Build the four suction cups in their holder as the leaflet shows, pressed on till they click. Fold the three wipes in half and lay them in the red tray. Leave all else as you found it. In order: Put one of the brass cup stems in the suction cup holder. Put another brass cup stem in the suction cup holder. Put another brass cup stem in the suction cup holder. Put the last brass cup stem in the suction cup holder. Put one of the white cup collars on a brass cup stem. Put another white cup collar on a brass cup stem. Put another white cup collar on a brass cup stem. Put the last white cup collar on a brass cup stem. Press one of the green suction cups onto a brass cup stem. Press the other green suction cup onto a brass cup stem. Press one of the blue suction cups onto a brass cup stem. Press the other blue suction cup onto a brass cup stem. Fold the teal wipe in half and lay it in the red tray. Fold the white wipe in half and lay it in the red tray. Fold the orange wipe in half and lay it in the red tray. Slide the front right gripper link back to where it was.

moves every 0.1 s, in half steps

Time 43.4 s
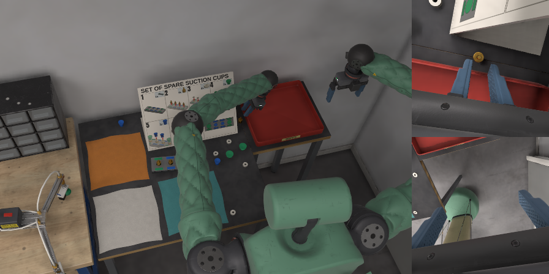C556 R643836532500600500596500527110e745800461 L560923578462592489473500596025e496838494

L493508495
L489514493
L487520490
L485522490
L487522490
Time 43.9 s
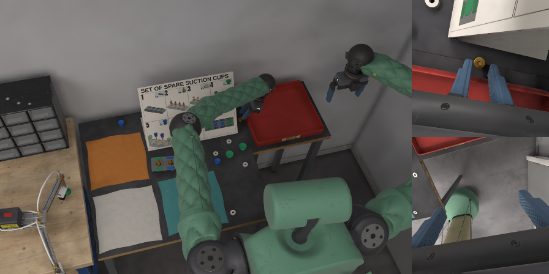C556 R643836532500600500596500527110e745800461 L558928577462592489473500596025e494841493

L489518493
L493518495
L495512495e524516503
L497508496e522508501
Le524510503
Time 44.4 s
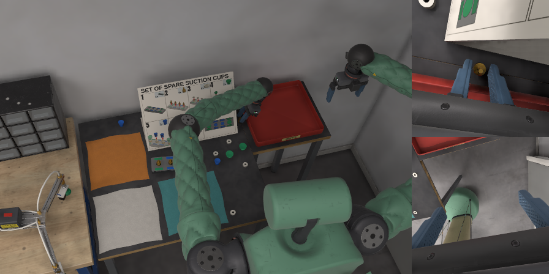C556 R643836533500600500596500526110e745801461 L556932576462592489473500596025e493843493

hold
hold
L498496498502500500475
hold
hold
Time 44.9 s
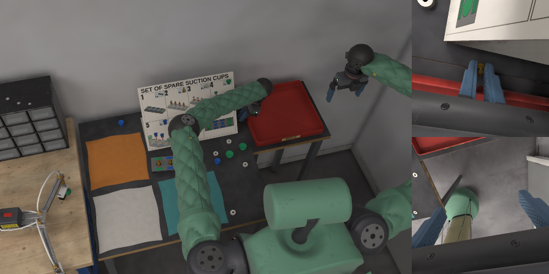C556 R643836532500600500596500527110e745801461 L556932576462592490473500596007e493843493

hold
hold
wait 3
L500484496
L500470496
L502452498
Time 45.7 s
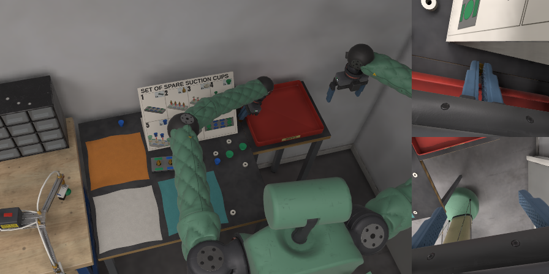C556 R643836533500600500596500527110e745801461 L556929576462592490474500596006e492841493

L504442497
L509442479
L511450457e492482499
L512470433e484488498
L515486413498500500500e478492495
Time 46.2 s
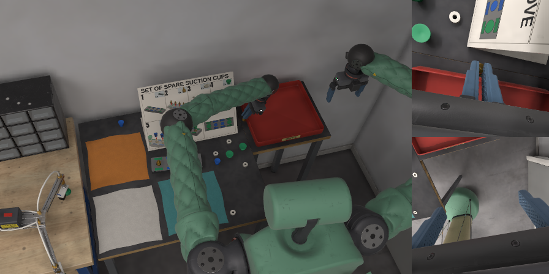C556 R643836532500600500596500527110e745801461 L560918566462592491474499597006e486834492

L517498407
L515498409
L507498412
L492498420498502500500e473506493
L472498428e465498490
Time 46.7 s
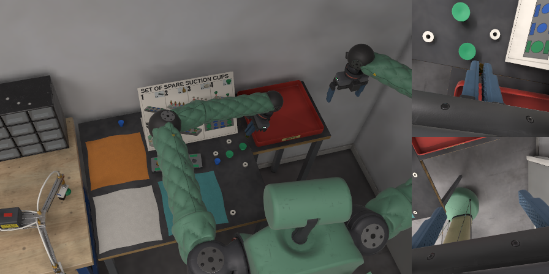C556 R643836532500600500596500527110e745800461 L562917545462592491475500597006e476833490

L455498438500504500500
L435496452500506500500
L422500460498508500500
Re495500505 L412498463498508500500e429494469
L412498465500508500500e431494467
